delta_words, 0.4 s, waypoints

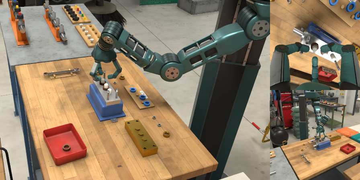R -70 693 1116, 0 100 0, 43 0 -90, 34, tips 0 -26 137, 22 13 137, -22 13 137. Base. Camera 807, 5 55 83, 100 -9 0

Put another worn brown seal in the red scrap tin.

R down 32 away 1 tipaway 0 close 1t500500500i499500500m501500500
